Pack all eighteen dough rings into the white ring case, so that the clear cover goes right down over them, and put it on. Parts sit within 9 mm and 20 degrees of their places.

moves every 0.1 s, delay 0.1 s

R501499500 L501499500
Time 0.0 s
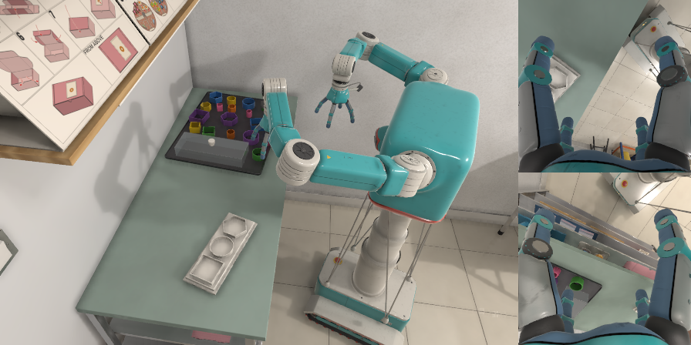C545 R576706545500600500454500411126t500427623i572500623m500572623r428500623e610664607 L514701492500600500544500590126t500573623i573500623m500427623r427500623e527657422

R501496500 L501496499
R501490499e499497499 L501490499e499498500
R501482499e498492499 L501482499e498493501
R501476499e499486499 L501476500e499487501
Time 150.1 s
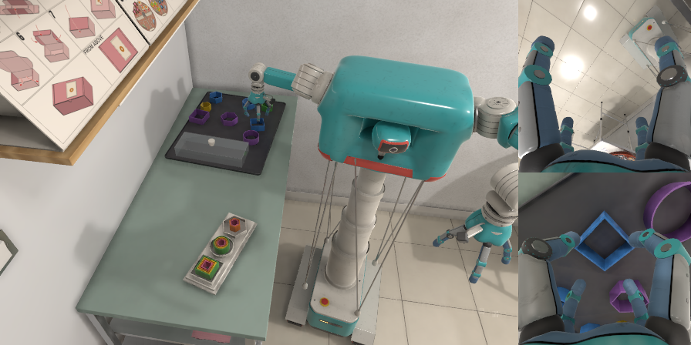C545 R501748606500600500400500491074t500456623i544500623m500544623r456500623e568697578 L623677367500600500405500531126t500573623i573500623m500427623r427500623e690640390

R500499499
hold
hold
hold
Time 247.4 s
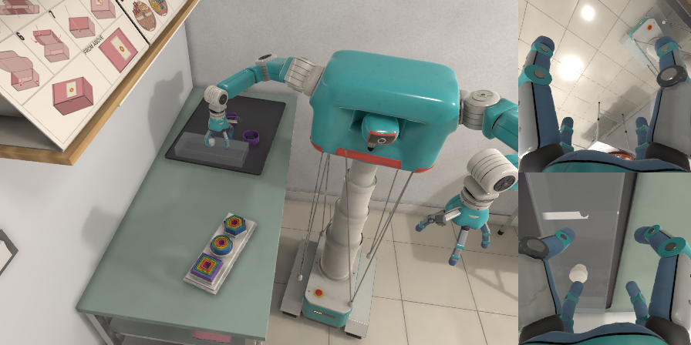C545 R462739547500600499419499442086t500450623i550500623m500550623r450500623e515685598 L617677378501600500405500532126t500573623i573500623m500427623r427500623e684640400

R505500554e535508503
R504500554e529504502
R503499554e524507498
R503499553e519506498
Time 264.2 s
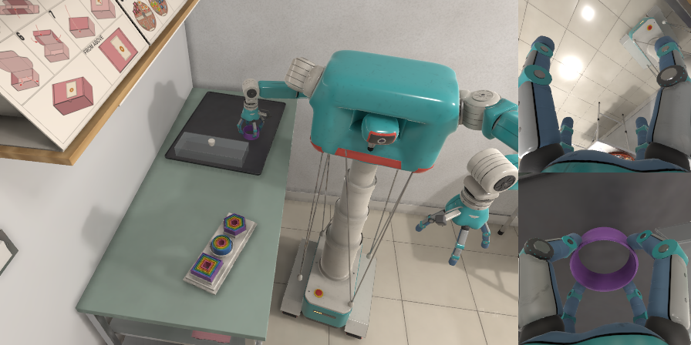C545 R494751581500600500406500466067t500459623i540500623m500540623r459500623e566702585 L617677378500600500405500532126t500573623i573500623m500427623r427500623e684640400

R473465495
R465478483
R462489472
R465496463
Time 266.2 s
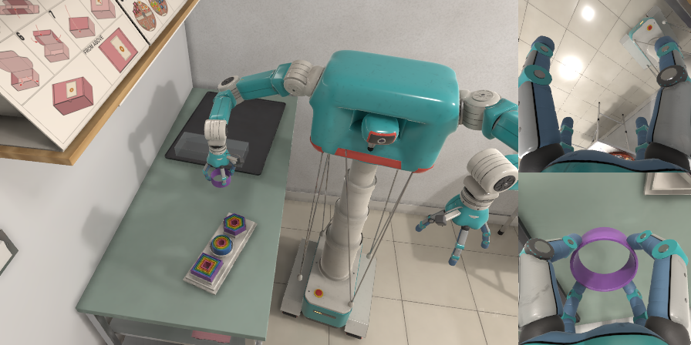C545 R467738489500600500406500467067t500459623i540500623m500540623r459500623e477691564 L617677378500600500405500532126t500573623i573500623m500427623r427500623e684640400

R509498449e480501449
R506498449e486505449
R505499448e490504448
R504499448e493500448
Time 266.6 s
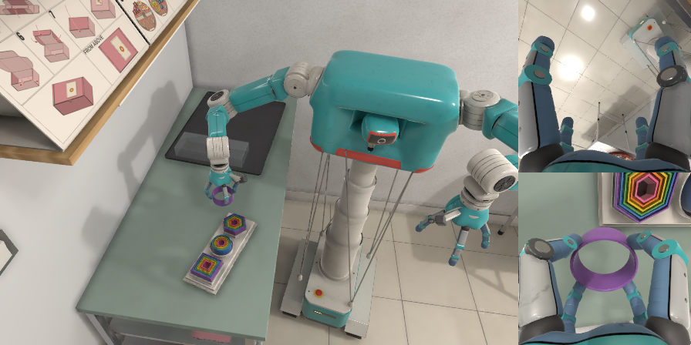C545 R470738466500600501406500466067t500459623i540500623m500540623r459500623e469694541 L617677378500600500405500532126t500573623i573500623m500427623r427500623e684640400

R502498448e498502448
R501498448
R500500450
R500506455
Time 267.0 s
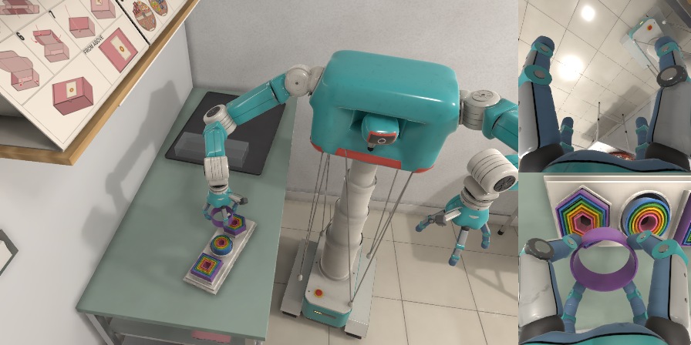C545 R471738443500600501406500467067t500459623i540500623m500540623r459500623e468695517 L617677378500600500405500532126t500573623i573500623m500427623r427500623e684640400

R500511462
R499513476
R499512488
R500507497
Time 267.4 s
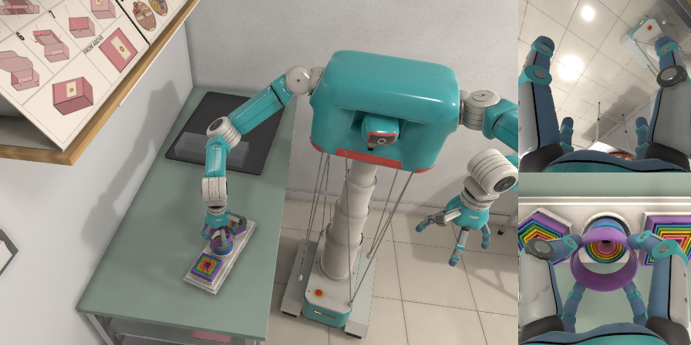C545 R470744429500600501406500466067t500459623i540500623m500540623r459500623e472696501 L617677378500600500405500532126t500573623i573500623m500427623r427500623e684640400

hold
hold
hold
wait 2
R501498501
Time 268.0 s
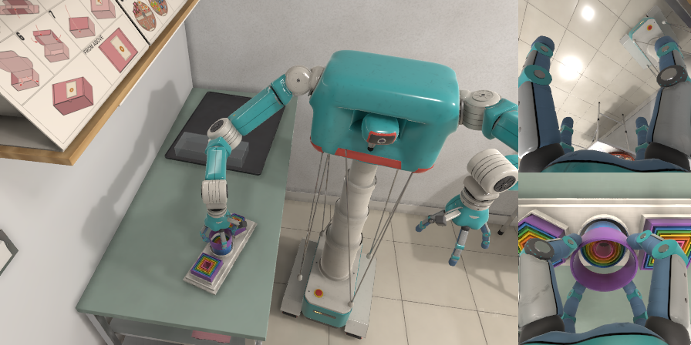C545 R470745429500600500406500466067t500459623i540500623m500540623r459500623e473697501 L617677378500600500405500532126t500573623i573500623m500427623r427500623e684640400

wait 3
R501501502
R501504502
R501507501
R500509501
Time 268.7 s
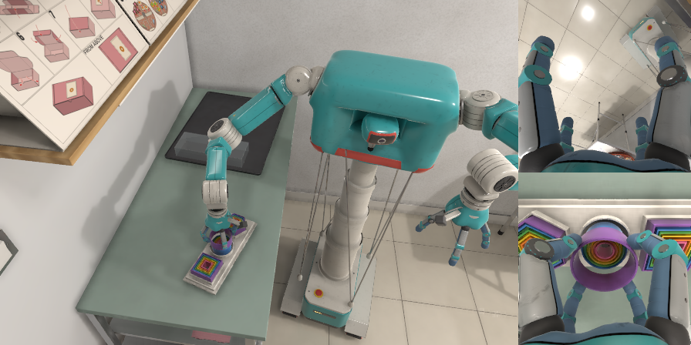C545 R471746429500600500406500466067t500459623i540500623m500540623r459500623e473697501 L617677378500600500405500532126t500573623i573500623m500427623r427500623e684640400

R500510501
R500511500
R500511500
R501510501
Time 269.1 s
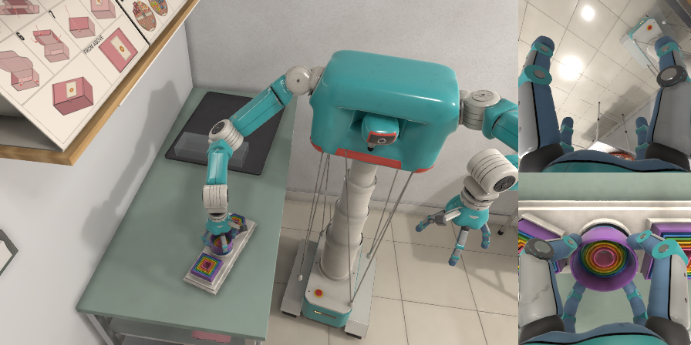C545 R470751429500600500406500466067t500459623i540500623m500540623r459500623e474699501 L617677378500600500405500532126t500573623i573500623m500427623r427500623e684640400

R501508501
R500506501
hold
hold
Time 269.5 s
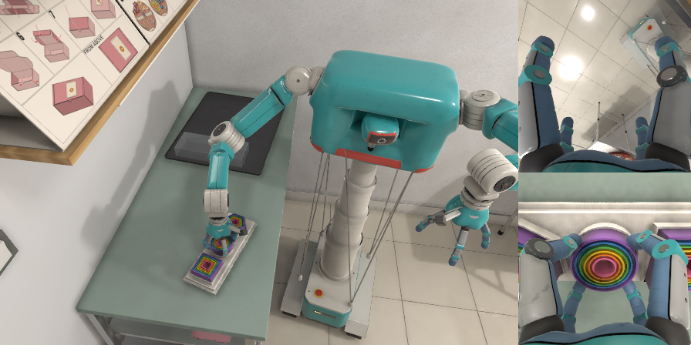C545 R470756429500600500406500466067t500459623i540500623m500540623r459500623e475701501 L617677378500600500405500532126t500573623i573500623m500427623r427500623e684640400

R500499500
hold
Rt500509499i487500498m500487498r513500498
Rt500503500i495500500m500496500r505500500
Rt500499500i501500500m500501500r499500500
R500498501t500498500i502500500m500502500r498500500
R500497501t500497500i503500500m500503500r497500500
R500491501t500496500i504500500m500504500r496500500
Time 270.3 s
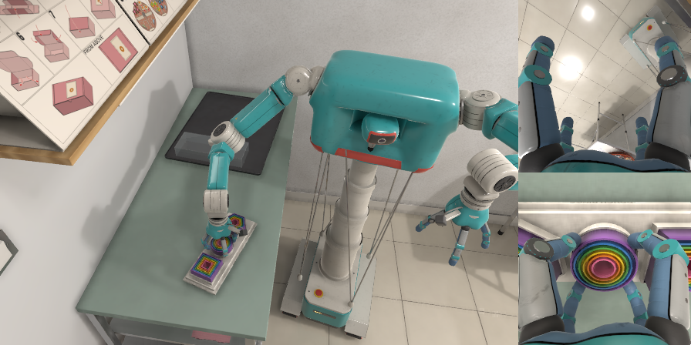C545 R470756429500600500406500466071t500457623i542500623m500542623r457500623e475701501 L617677378500600500405500532126t500573623i573500623m500427623r427500623e684640400

R501482501t500494500i507500500m500507500r494500500
R500470504500501500500
R499463510500503500500i504500500
R496468526500508500500t500499500
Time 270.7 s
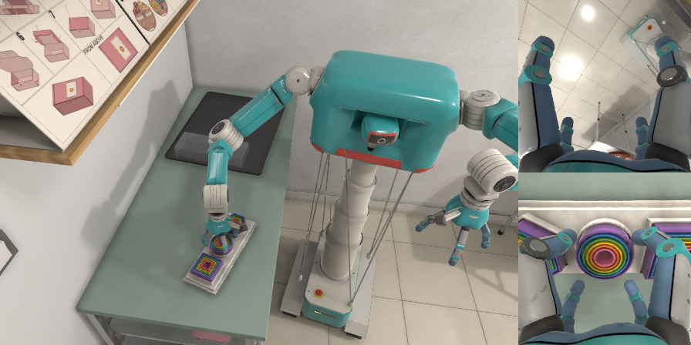C545 R470748429500600500406500467082t500452623i548500623m500547623r452500623e474698501 L617677378500600500405500532126t500573623i573500623m500427623r427500623e684640400

R494477542500512499500
R493488551500515499500
R492495553501516500500
R492499553501516500500
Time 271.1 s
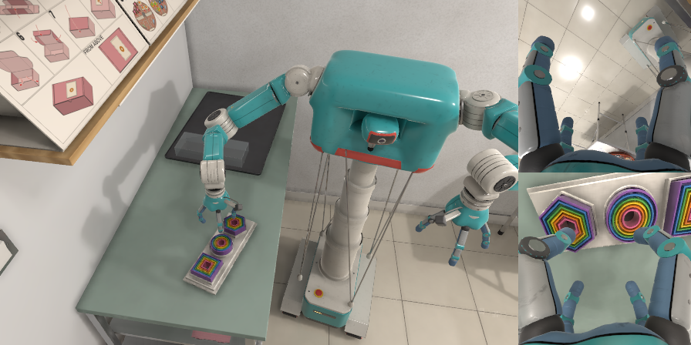C545 R468738445500600499401500483085t500451623i549500623m500549623r451500623e469696517 L617677378501600500405500532126t500573623i573500623m500427623r427500623e684640400

R492499553500517500500
R492499553500517500500e502489553
R492499554501516500500
R493499553501516500500
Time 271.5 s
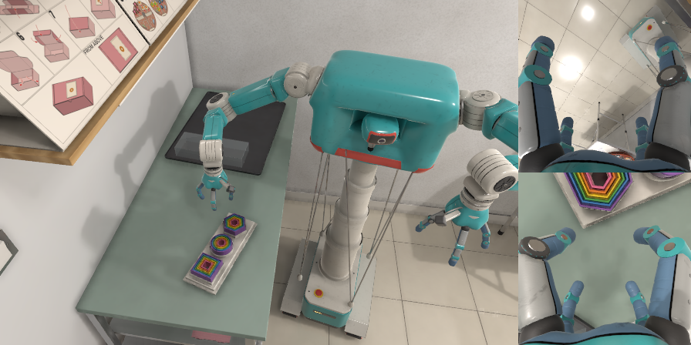C545 R465738468500600500400500508085t500451623i549500623m500549623r451500623e469693540 L617677378501600500405500532126t500573623i573500623m500427623r427500623e684640400

R493499552500516499500
R492499552500516500500
R492499554500516500500
R493499554501516500500
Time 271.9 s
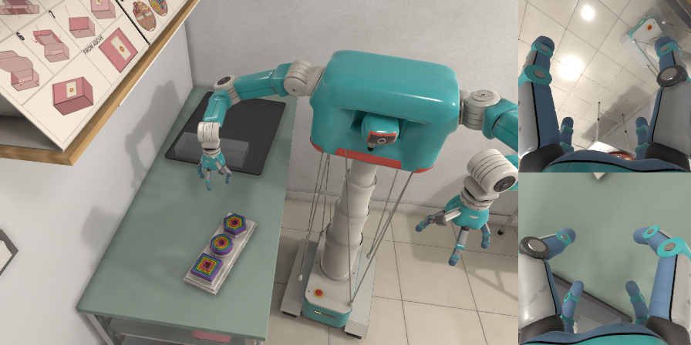C545 R461738491500600499405500532085t500451623i549500623m500549623r451500623e475688563 L617677378501600500405500532126t500573623i573500623m500427623r427500623e684640400

R493500553501516500500
R492500553500516500500
R492500553500517500500
R493499553501517500500
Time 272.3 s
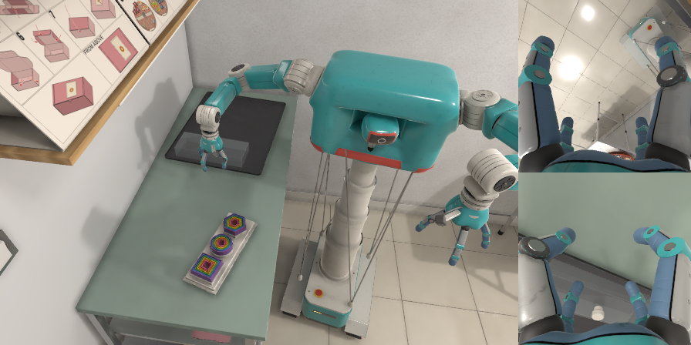C545 R458738514500600499416501554085t500451623i549500623m500549623r451500623e488686581 L617677378501600500405500532126t500573623i573500623m500427623r427500623e684640400

R492499553501516500500
R492499553501516500500
R493500551501516500500e531503516
R494500548500514500500e530511510
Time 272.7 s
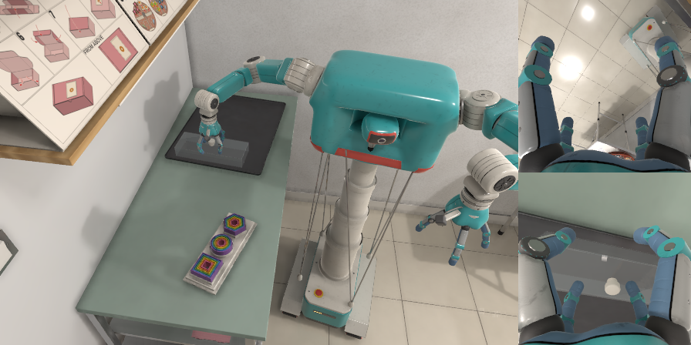C545 R454738538500600500432500574085t500451623i549500623m500549623r451500623e502683593 L617677378501600500405500532126t500573623i573500623m500427623r427500623e684640400

R494501542500512500500e523507507
R496502531501510500500
R497502520501506500500
R498501510500503500500
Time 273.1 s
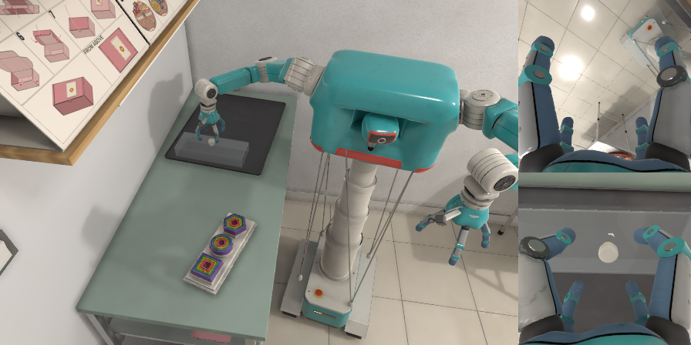C545 R452739556500600500448500585085t500451623i549500623m500549623r451500623e512686596 L617677378500600500405500532126t500573623i573500623m500427623r427500623e684640400

R500499503
hold
hold
hold
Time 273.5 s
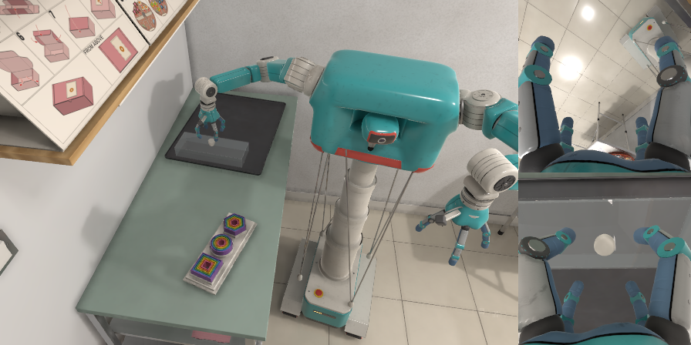C545 R452739558501600500450501587085t500451623i549500623m500549623r451500623e513685597 L617677378500600500405500532126t500573623i573500623m500427623r427500623e684640400

hold
R500500499
hold
hold
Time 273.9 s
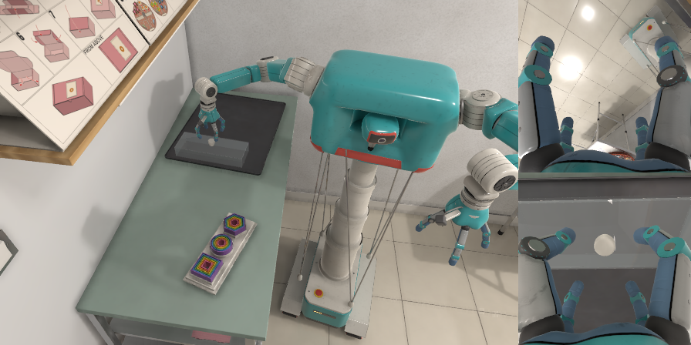C545 R452739558500600500450500587085t500451623i549500623m500549623r451500623e513686597 L617677378500600500405500532126t500573623i573500623m500427623r427500623e684640400

hold
R499504499t500509500i492500500m500491500r508500500
R499510497t500512500i488500500m500488500r512500500
R500517497t500512500i488500500m500488500r512500500
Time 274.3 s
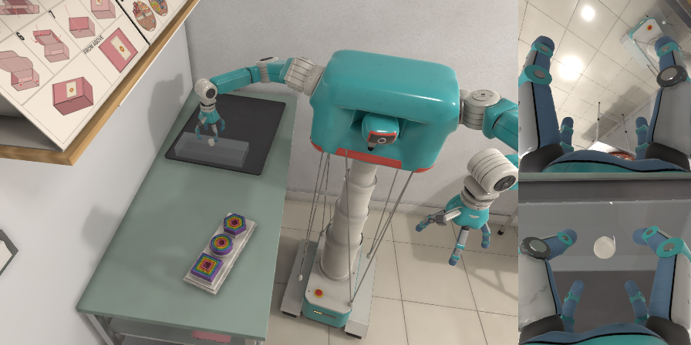C545 R451741557500600500450500587077t500455623i546500623m500545623r454500623e513686596 L617677378500600500405500532126t500573623i573500623m500427623r427500623e684640400

R500520499t500512500i488500500m500488500r512500500
R500517500t500512500i488500500m500488500r512500500
R500511501t500511500i488500500m500488500r512500500
R500505500t500504499i494500499m500495499r506500499
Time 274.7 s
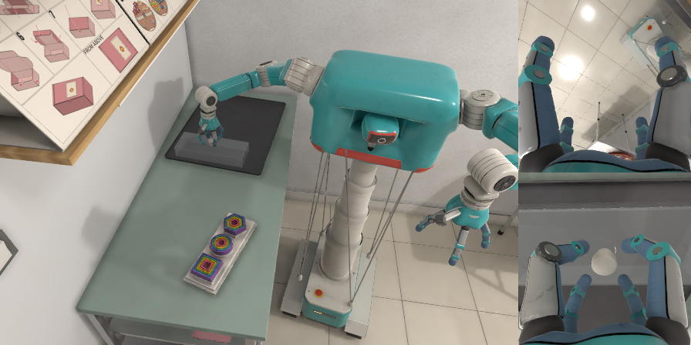C545 R451749557501600500450500587047t500470623i532500623m500531623r469500623e513690595 L617677378500600500405500532126t500573623i573500623m500427623r427500623e684640400

Rt500503500i497500500m500497500r503500500
Rt500503499i496500499m500496499r504500499
Rt500508498i490500497m500490497r510500497
Rt500505500i494500500m500494500r506500500
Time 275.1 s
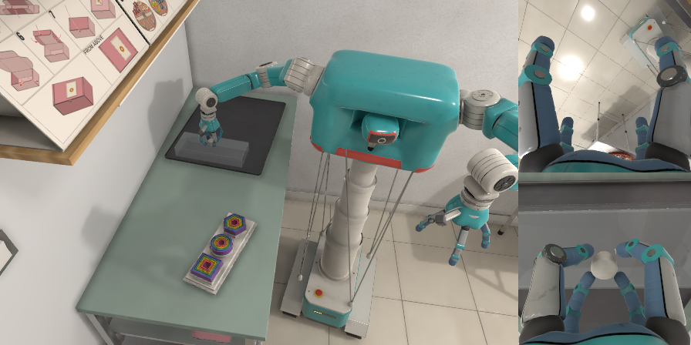C545 R451750557500600500450500587036t500476623i526500623m500525623r475500623e513690594 L617677378500600500405500532126t500573623i573500623m500427623r427500623e684640400

Ri492500501m500492501
Rt500502502i499500502m500499502r497500502
Rt500504501i496500501m500504501
Rt500501499i498500499m500498499r502500499
Rt500508495i486500493m500484493r515500494
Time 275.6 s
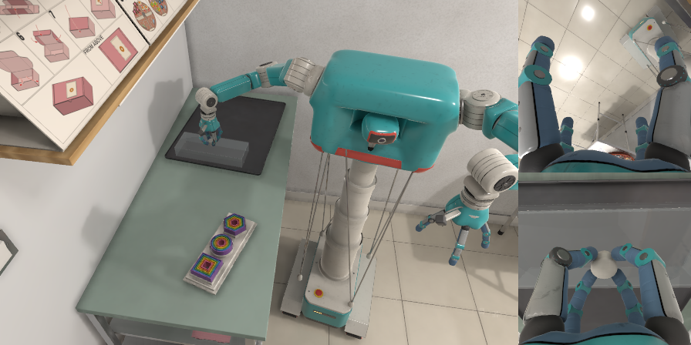C545 R451749557500600500450500587027t500481624i519500624m500522624r477500624e513690594 L617677378500600500405500532126t500573623i573500623m500427623r427500623e684640400

R500499501t500515491i476500486m500474486r525500487
R500491501m500477488r522500489
R501481500i478500488
R501470495500498501500t500516492i476500486m500475486r524500487
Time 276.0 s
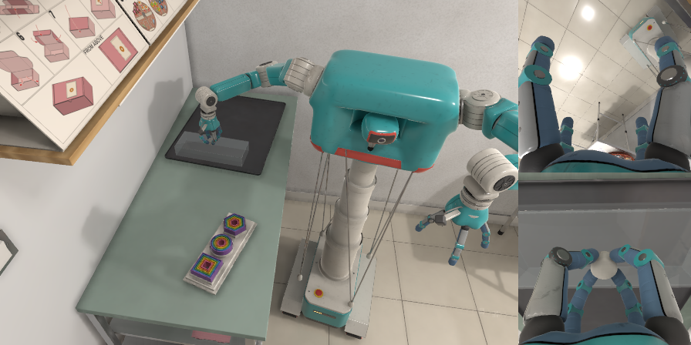C545 R451747557501600500450500587023t500482622i517500622m500519623r481500622e513690595 L617677378501600500405500532126t500573623i573500623m500427623r427500623e684640400

R502462489500496501500t500518490i473500483m500473483r526500484
R504464475500492500500t500520489i471500481m500470481r529500482
R506473461500488499500
R506485452500486500500
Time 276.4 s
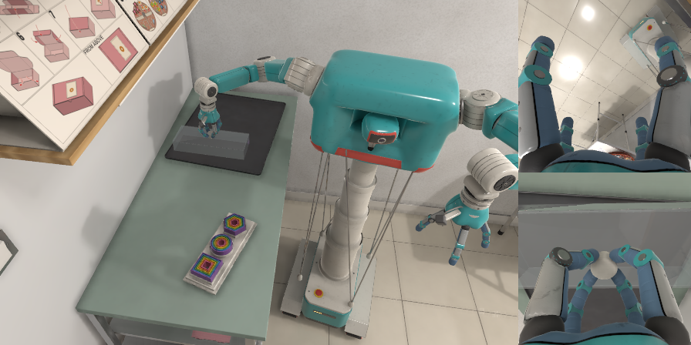C545 R453733549500600500442500582022t500482622i517500622m500518623r481500622e510685596 L617677378500600500405500532126t500573623i573500623m500427623r427500623e684640400

R508494449500485500500
R508497448500484500500
R508498448500484500500
R508498449500484500500
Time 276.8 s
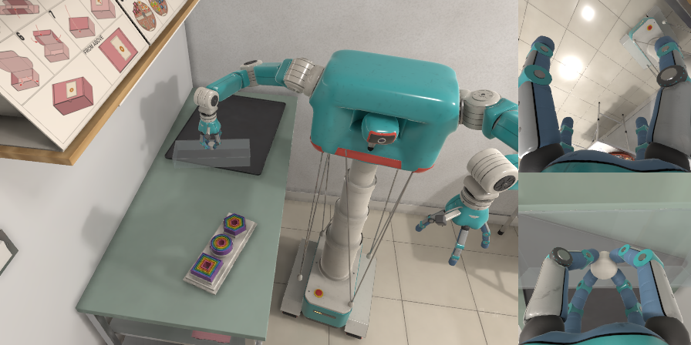C545 R456731526500600500425500566022t500482622i517500622m500518623r481500622e497686588 L617677378500600500405500532126t500573623i573500623m500427623r427500623e684640400

R509498449499483500500
R509498448499484500500
R508498449500484500500
R508498448500484500500
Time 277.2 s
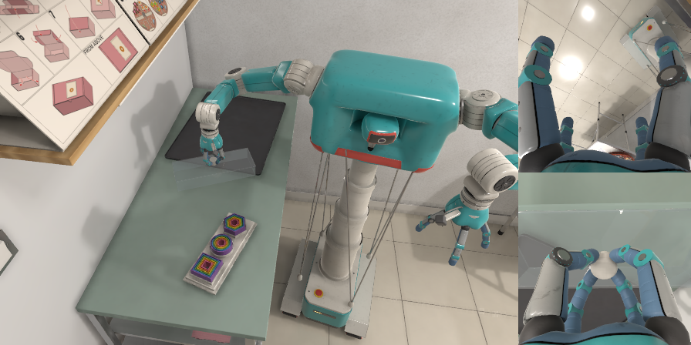C545 R460732503500600501411499545022t500482622i517500622m500518623r481500622e482687574 L617677378500600500405500532126t500573623i573500623m500427623r427500623e684640400

R509498448499484499500
R509497449499484499500
R509497449499484500500e477493453
R509497449499484500500e480491451
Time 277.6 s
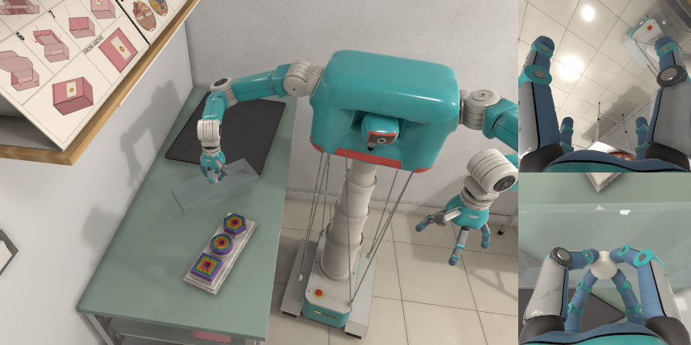C545 R463732480500600501403500522022t500482622i517500622m500518623r481500622e470688554 L617677378500600500405500532126t500573623i573500623m500427623r427500623e684640400

R508497449499484500500e487500449
R508497448499484500500
R509498448499484500500i471499481m501470481r529499482
R509497448499484500500i471499481m501470481r529499482
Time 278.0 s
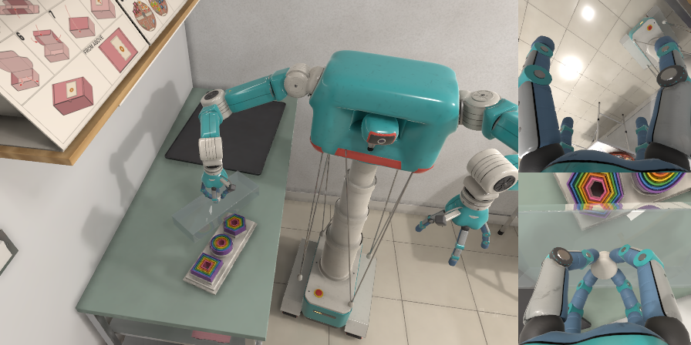C545 R466732458500600501400500498022t500482622i517500622m500518623r481500622e464687532 L617677378500600500405500532126t500573623i573500623m500427623r427500623e684640400

R509498449499484500500i471499481m501470481r529499482
R508499453499485500500i471499481m501470481r529499482
R508501461500487500500i471499481m501470481r529498482
R505504473499491501500i471499481m502470481r529498482
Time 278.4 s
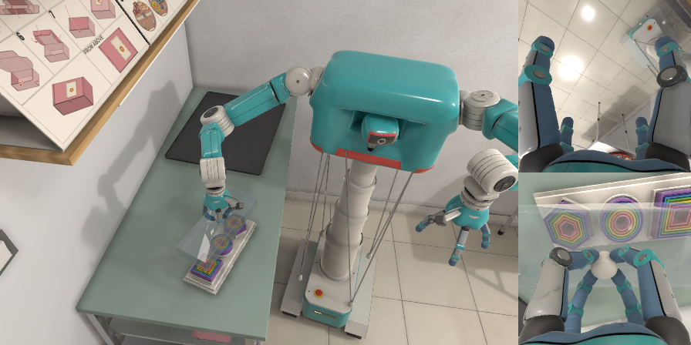C545 R470732436500600501403500475022t500482622i517500622m500518623r481500622e466690509 L617677378500600500405500532126t500573623i573500623m500427623r427500623e684640400

R503505484499495501500i471499481m502470481r529498482
R502502493499497500500i471498481m502470481r529498482
Ri471498481m502470481r529498482
Ri471498481m502470481r529498482
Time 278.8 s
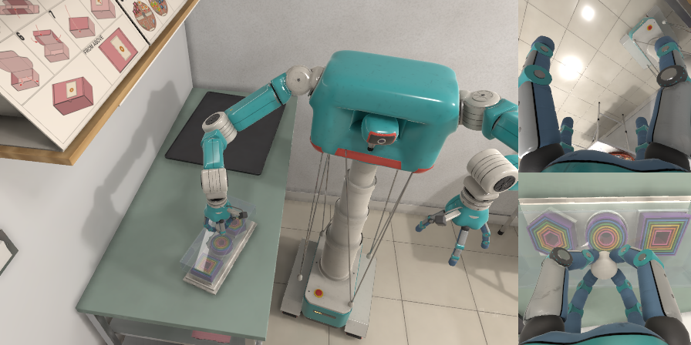C545 R471735429500600500405500468022t500482622i517500622m500518623r481500622e469691501 L617677378501600500405500532126t500573623i573500623m500427623r427500623e684640400

Ri471498481m502470481r529498482
Ri471498481m502470481r529498482
Ri471498481m502470481r529498482
R500497502i471498481m502470481r529498482
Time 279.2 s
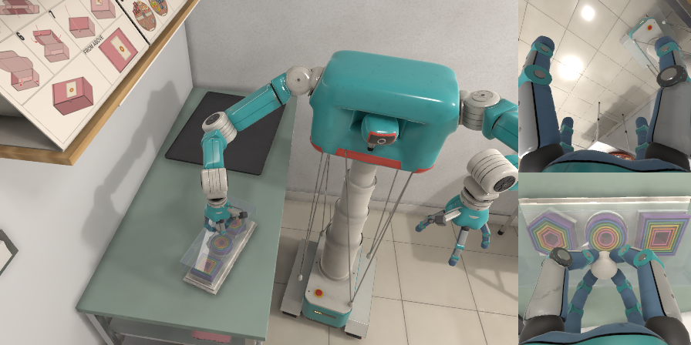C545 R471735429500600500405500468022t500482622i517500622m500518623r481500622e469691501 L617677378501600500405500532126t500573623i573500623m500427623r427500623e684640400

Ri471498481m502470481r529498482
Ri471498481m502470481r529498482
Ri471498481m502470481r529498482
Ri471498481m502470481r529498482
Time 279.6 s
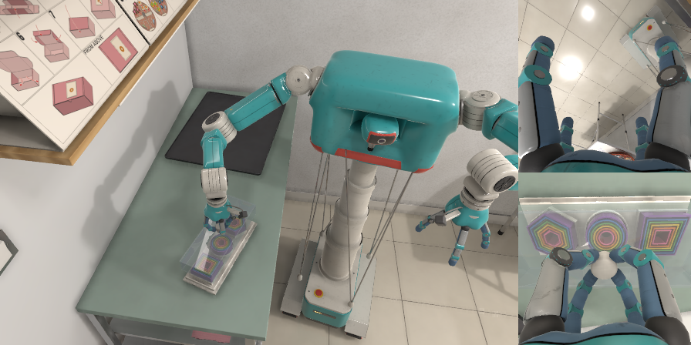C545 R471735430500600500405500468022t500482622i517500622m500518623r481500622e469691501 L617677378501600500405500532126t500573623i573500623m500427623r427500623e684640400

Ri471498481m502470481r529498482
R501498501i471498481m502470481r529498482
R501499501500501500500i471498481m502470481r529498482
R501503500i471498481m502470481r528498482
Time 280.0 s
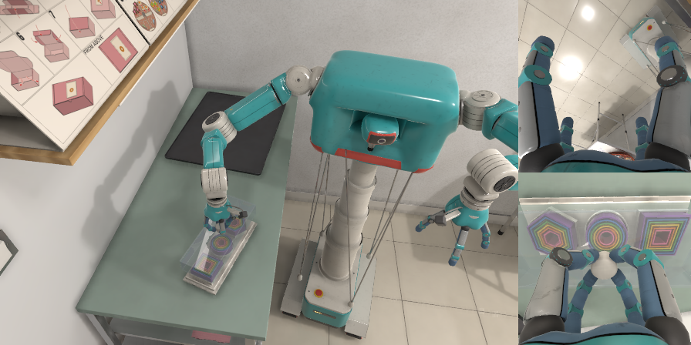C545 R471735430500600500405500468022t500482622i517500622m500518623r481500622e469691501 L617677378501600500405500532126t500573623i573500623m500427623r427500623e684640400

R500508500i471498481m503470481r528497482
R500512501i471498481m503470481r528497482
R500513501i471498480m503470481r528497482
R501513501i471498480m503470481r528497482
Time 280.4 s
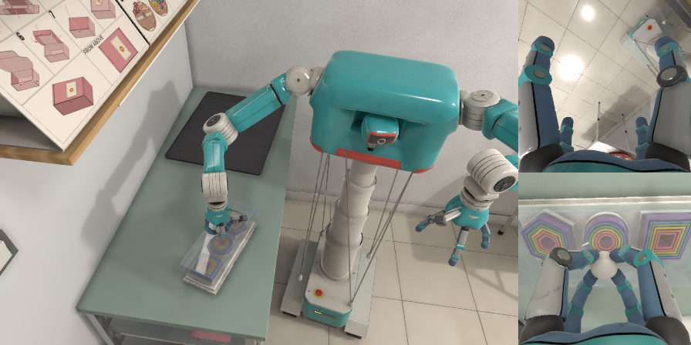C545 R471740429500600500405500469022t500482622i517500622m500518623r481500622e470692501 L617677378500600500405500532126t500573623i573500623m500427623r427500623e684640400

R501511501i471498480m503471481r528497482
R501509501500500500500i471497480m503471481r528497482
R500508501i471497480m503471481r528497482
R500506501i471497480m503471481r528497482
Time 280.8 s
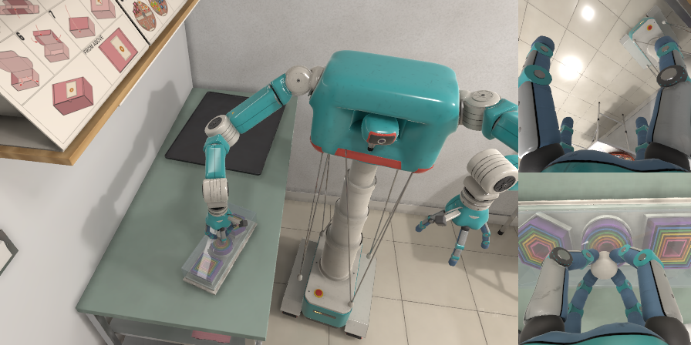C545 R471745429500600500405500469022t500482622i517500622m500518623r481500622e471695502 L617677378500600500405500532126t500573623i573500623m500427623r427500623e684640400

R501504501i471497480m503471481r528497482
R501503501t501519488i471497480m503471481r528497482
R500501501i471497480m503471481r528497482
R500500501i471497480m503471481r528497482
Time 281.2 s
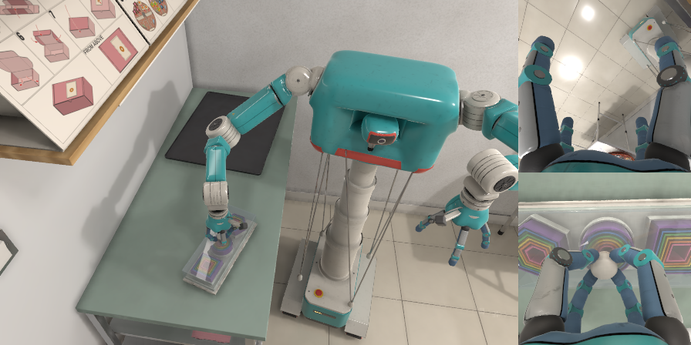C545 R471748429500600500405500469022t500482622i517500622m500518623r481500622e472696502 L617677378500600500405500532126t500573623i573500623m500427623r427500623e684640400

Ri471497480m503471481r528497482
Ri471497480m503471481r528497483
Rt501519489i471497480m503471481r528497483
Rt501519489i470497480m503471482r528497483
R500500501t500510495i484498492m502484492r515498493
Rt500500499i499500500m500499500r501500500
R500499501t500499500i501500500m500501500r499500500
Rt500498500i502500500m500502500r498500500
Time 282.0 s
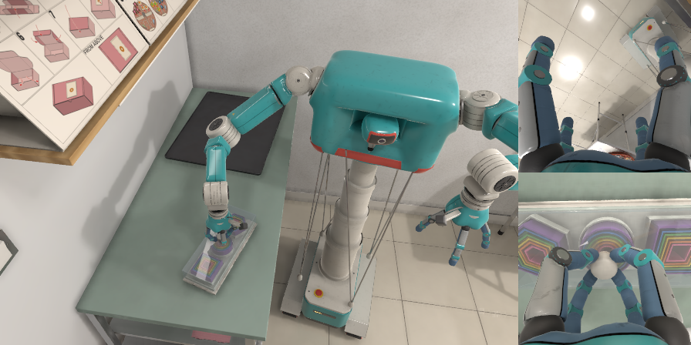C545 R471748429500600500405500468025t500481622i518500623m500519623r480500623e472696502 L617677378500600500405500532126t500573623i573500623m500427623r427500623e684640400

R500499501t500497500i503500500m500503500r497500500
R500498501t500492500i510500500m500509500r492500500
R500494501t500483501i520500500m500518500r483500500
R501488500t500483501m500517500r484500500
R501481500
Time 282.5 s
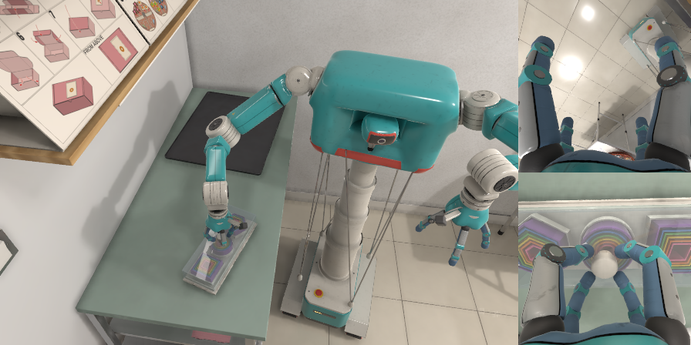C545 R471747430500600500405500469043t500472622i527500623m500528623r472500623e471696502 L617677378500600500405500532126t500573623i573500623m500427623r427500623e684640400

R501473502r494500500
R502465504
R504460507
R506461509e487476505
